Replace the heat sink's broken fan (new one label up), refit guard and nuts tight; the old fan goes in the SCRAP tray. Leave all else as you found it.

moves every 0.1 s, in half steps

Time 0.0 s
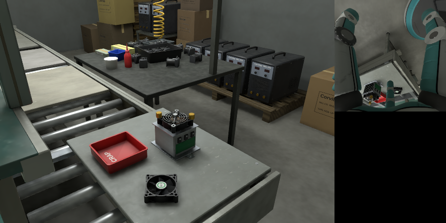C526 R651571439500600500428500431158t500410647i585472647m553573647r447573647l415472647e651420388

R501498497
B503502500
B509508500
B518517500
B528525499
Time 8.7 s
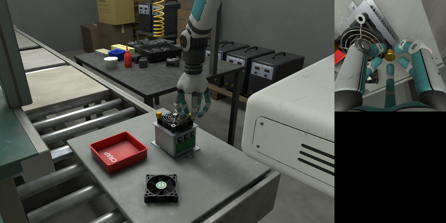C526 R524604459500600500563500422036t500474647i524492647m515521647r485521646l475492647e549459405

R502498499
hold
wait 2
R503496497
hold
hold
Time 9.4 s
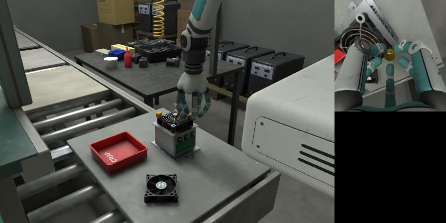C526 R524603459500600500563500422036t500474647i524492647m515521647r485521646l475492647e550458404

Rt500501500i499500500l501500500
R502500499500498500500t500504500i496501500m498497500r502497500l504501500
R499502498t500506500i495501500m497496500r503496500l505502500
Rt500506500i494502500m497496500l505502500
R501498497500498500500t500506500i494502500m497496500r503496500l505502500
R502498499500494500500t500506500i494502500m497496500r503496500l505502500
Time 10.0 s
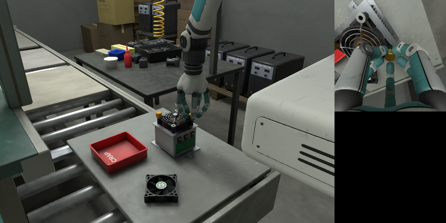C526 R524604459500600500564500423025t500481647i519494647m512517647r487517647l480494647e549459405

R502498499500484500500t500501500i494502500m497496500r503496500l506502500
R501500497500462500500t500500499i498500499m497496500r503496500l506502500
R503500497500436500500i499500499m497496500r503496500l504501500
R503498497500416500500r503496500l501501499
R501498497500404500500t500501499i497500499m499498499r501499499l503502498
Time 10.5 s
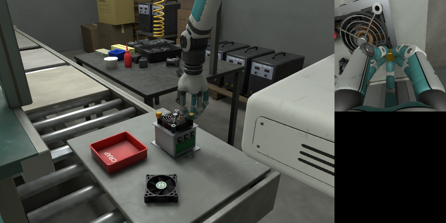C526 R524604459500600500591500459017t500481647i517495648m509513648r491513647l484494648e549458404

R502500499500398500500t500507497i490502495m495493495r504494496l510505494
R500498500500396500500t500511495i483504491m491487491r508489492l517506491
R499498498500398500500t500514493i478505487m488484488r511486489l521507487
R501498497500398500500
R501498497498396501500m489483488
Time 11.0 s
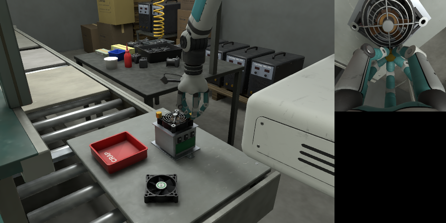C526 R524604459501600500590499543014t500484646i516497647m508513647r492512646l486495647e549458404

R501498497498396501500i479503488
R500496496500398500500l520505488
R500496496500398500500
R500498496498396501500
R500498496498396501500
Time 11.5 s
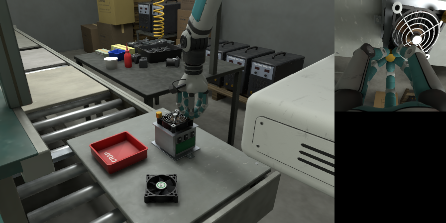C526 R524604459500600500515500599014t500484646i516497647m508512647r492512646l486495647e550459405

R502496495500398500500
R502496495500398500500
R502498495500398500500
R502496495500398500500
R502496495500396500500t500511494i479502488
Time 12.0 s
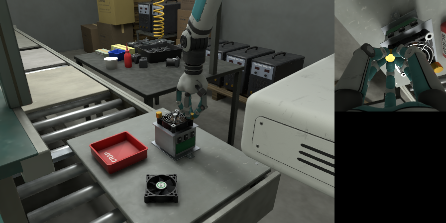C526 R524604460500600500427499568014t500484646i516497647m508513647r492512646l486495647e550458405

R502498495499396498500
R504496494499398498500
R504496494500398500500
R504498494498396501500
R505496496499396498500i479501488m491482488
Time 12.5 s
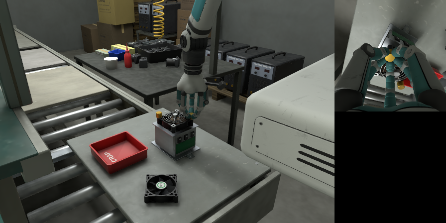C526 R524604459500600500405500468014t500484646i516497647m508512647r492512646l485495648e549458405

R505496496500398500500
R505496496500398500500
R506496498500398500500
R504496499500398500500
R504496499500398500500
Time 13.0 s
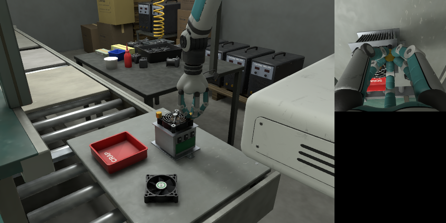C526 R524604459500600500473500404014t500483646i515496647m508511647r492511646l485495648e549458404

R504496499500404500500
R504496499500440500500t500513493i480502488m490484488r510487490l521504487
R504496499500478500500
hold
hold
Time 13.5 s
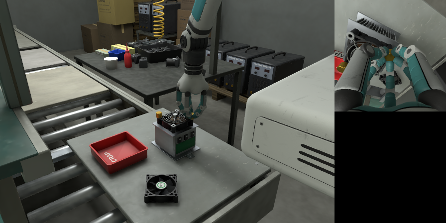C526 R524604459500600500520500402014t500483647i515496647m508511646r492511646l485494648e549458404

R503496501500504500500t500510495i484502492m493488492r507491494l516504491
R503496501500506500500t500503498i494501497m498496497r503497498l506502497
R502496499500512500500t500499500i501500500m500501500r500501500l499500500
R502496499500522500500
R502498499500542500500t500499500m500500499r500500499
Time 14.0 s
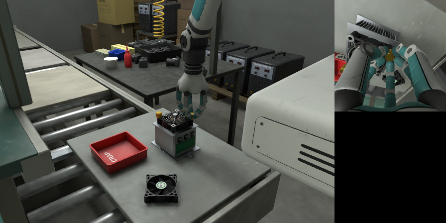C526 R524604459500600500510500401018t500481647i517495648m509513647r491513647l483494648e549458404

R502498499500564500500i500500499m500500499r499500499l500499499
R502498499500584500500t500497499i503499499m502502499r498501499l498499499
R503496501500598500500t500495500i506498500m504506500r496504500l494497499
R503496501500602500500t500496500i505498500r496505500l494498498
R502498499500602500500t500499500i503498500l496499499
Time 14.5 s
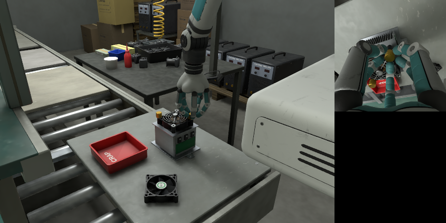C526 R524603459500600500436500423027t500476647i521494647m512517646r488516646l479492647e550458404

R501498497500602500500i500499500m501501501r499502501l499500500
R501498497500602500500t500501500
R500498500500604500500l501501500
R500498500500604500500
R502498499500602500500
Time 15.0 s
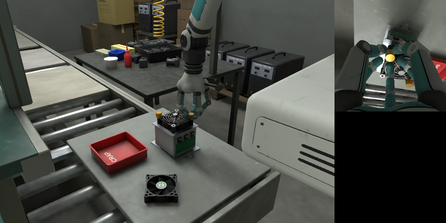C526 R524603459500600500400500500029t500477647i521493647m513518647r487518647l478493647e550458404

R501498497500602500500
R501498497500602500500
R502498499500602500500
R502498499500604500500
R502498499500604500500
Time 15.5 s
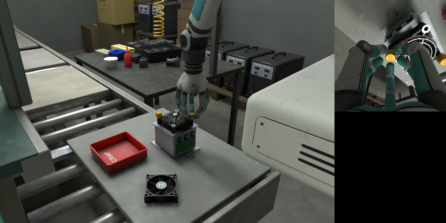C526 R524603459500600500452500587029t500477647i521493647m513518647r487518647l478493646e549458404

R502498499500602500500
R502498499500602500500
R501498497501602502500
R501498497501602502500
R502498499500604500500
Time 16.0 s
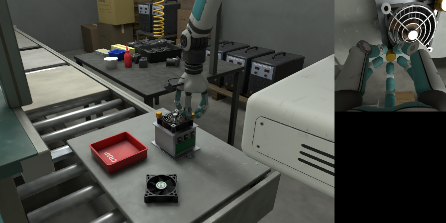C526 R524603459500600500545500590029t500477647i521493647m513518647r487518647l478493646e550458404

R502498499500604500500
R502498499500602500500
R501498497500602500500
R501498497500602500500
R502498499500602500500
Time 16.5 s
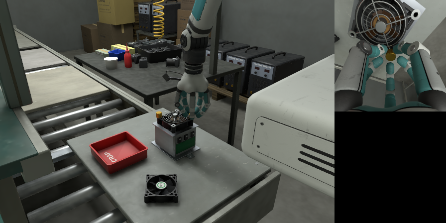C526 R524603459500600500599500514029t500477647i521493647m513518647r487518647l478493646e550458404

R502498499500604500500
R502500499500596500500
R499498498500560500500
hold
R502498499
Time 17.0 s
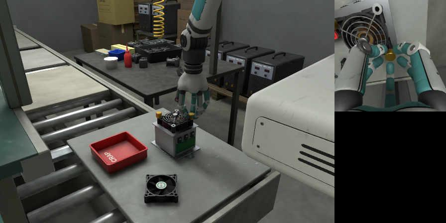C526 R524603459500600500587500450029t500477647i521493647m513518647r487518647l478493646e549458404

hold
hold
hold
R501500497t500504500i496501500m497497500r502497500l503501500
R499500498500496500500t500505500i495502500m496495500r503496500l505501500
R499500498500492500500t500505500i495502500r503495500
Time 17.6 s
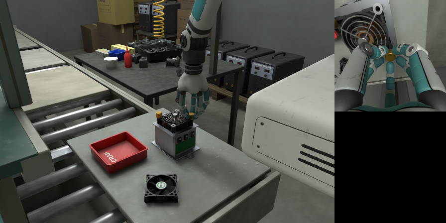C526 R524604459500600500588500452022t500481647i518494647m511515647r489516647l481494647e549458405

R502500499500484500500t500505500i495502500m496495500r503495500l505501500
R502498499500462500500t500505500r504495500l505502500
R501498497500436500500t500500499i499500499m500499499r504495499l505502500
R501500497500416500500t500503499i496501498m498495498r503497498l502501499
R501500497500404500500t500506497i491502495m495491495r505494495l506502496
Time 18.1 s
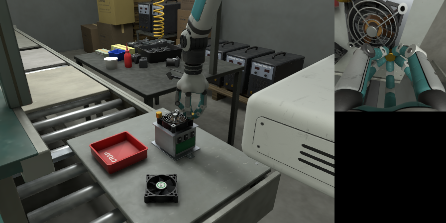C526 R524604459500600500600500504017t500483647i517495647m509514648r491512648l485494647e549459405

R502498499501398502500t500510496i486504493m492488493r507491493l509504494
R502498499501396502500t500510494i485504492m491487491r508489492l511504493
R501498497500396500500
R501498497500396500500i486503493m493487492
R501498497500398500500t500509495l510505494
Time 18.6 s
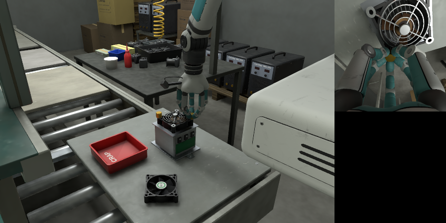C526 R524604459500600500552500585015t500484646i516496647m508513647r491512647l485494646e549458405

R501496497500398500500
R501496497500396500500
R501498497500396500500
R501498497500396500500
R501496497500396500500
